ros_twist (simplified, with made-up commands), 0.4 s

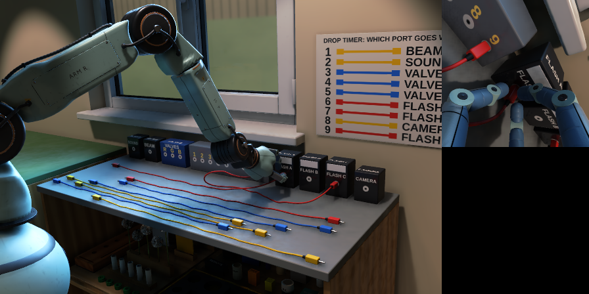R 667 -200 59, 87 -2 -50, 23 -88 42, 18, tips 0 -19 146, 10 6 142, -17 12 147. Base. Camera -403 -844 484, 76 60 -27, 61 -79 -6

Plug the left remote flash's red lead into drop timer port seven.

twist: {linear: {x: -0.078, y: 0.174, z: 0.076}, angular: {x: -0.01, y: 0.06, z: 0.48}}
gripper: {position: 0.025}
thumb: {thumb_x: 0.000, thumb_y: 0.002, thumb_z: -0.001}
index: {index_x: 0.007, index_y: 0.003, index_z: 0.003}
middle: {middle_x: 0.002, middle_y: -0.003, middle_z: 0.000}
cmd_vel: {linear: {x: 0.000, y: 0.000}, angular: {z: 0.000}}
